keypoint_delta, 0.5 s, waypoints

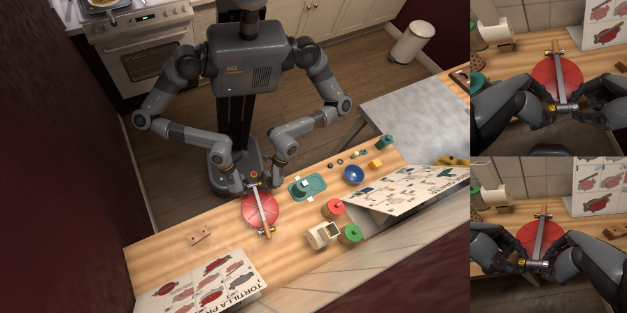R 91 1013 366, 53 83 20, 0 24 -97, 4, tips 15 33 123, 25 62 125, 6 44 68, -13 40 59. L 151 1012 381, -58 82 6, -46 -38 80, 4, tips 17 -32 123, 25 -61 125, 6 -44 67, -13 -40 59. Base. Camera 1070, 3 89 45, 100 -4 0

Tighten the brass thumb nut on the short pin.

R517527437467433610463452633t503515495i499484494m500501496r500501498 L484509570534498364530469370t501485495i499517493m500499497r500498498 B500500500
